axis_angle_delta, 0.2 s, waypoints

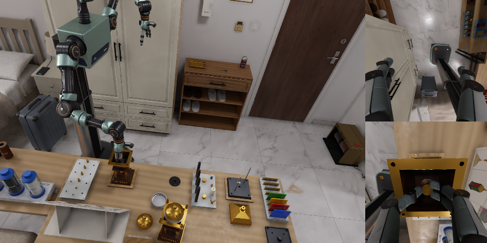R 456 -485 203, 0 -1 -100, 22 -98 1, 14, tips 0 -16 144, 12 15 146, -12 16 146. L 314 326 581, 0 0 -100, 0 -100 0, 126, tips 0 75 145, 12 -74 147, -12 -74 147. Base. Camera 938 -1327 1377, -12 73 -67, 97 24 9

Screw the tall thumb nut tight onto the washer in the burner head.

right position: 0.0 0.0 0.0; rotation: 0.00 0.00 -1.00 13.5; gripper: 0.0; thumb: 0.0 3.4 -2.1; index: 0.0 -2.8 -1.4; middle: 0.0 -2.7 -1.3
left position: 0.0 0.0 0.0
base: 0.0 0.0 0.0
